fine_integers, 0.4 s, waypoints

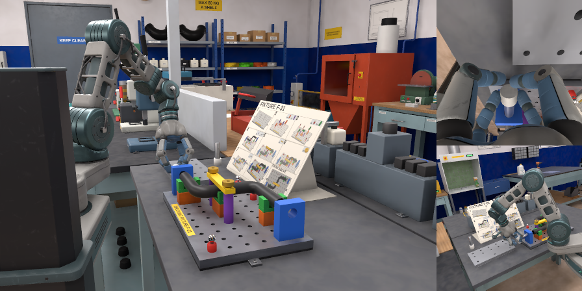R 382 -271 73, -40 -9 -91, -48 -83 29, 32, tips 0 -21 152, 14 0 150, 0 30 156, -32 0 156. Base. Camera -761 -294 401, 97 -10 -22, -11 -99 -1
38201,-27103,7282,27783,-8090,-5386,3203,0,-2063,15238,1402,0,15036,0,3040,15645,-3162,0,15633,0,0,0

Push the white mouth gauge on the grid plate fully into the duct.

38198,-27121,7939,28174,-8287,-4635,1703,0,-2045,15147,1389,0,15040,0,1212,14861,-1331,0,14855,-2,0,4
